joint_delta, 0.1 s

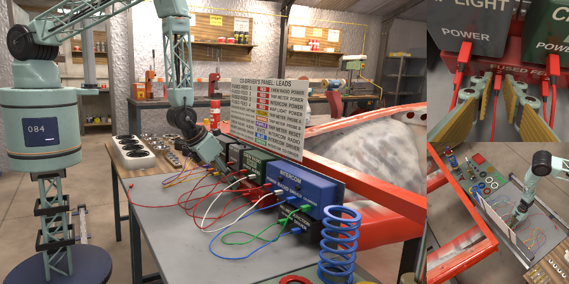R joints -42 67 110 -51 -35 5, 543 666 64, 0 61 -79, 100 -1 0, 22. Torso joints 318. Camera 1513 122 483, -88 42 -23, 43 90 1

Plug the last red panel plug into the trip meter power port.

R508484519495497497500
